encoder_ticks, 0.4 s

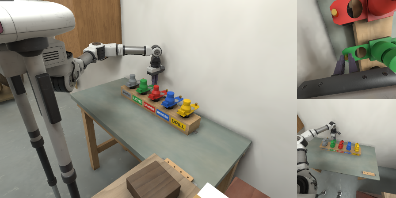R joints -34 95 93 77 84 88 54, 846 -50 117, 0 0 -100, -99 11 0, 12. Torso joints 637. Base. Camera -78 -742 640, 68 54 -49, 64 -77 3
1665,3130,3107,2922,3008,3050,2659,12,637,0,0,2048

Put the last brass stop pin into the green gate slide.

1665,3126,3110,2923,3011,3045,2658,0,637,0,0,2048
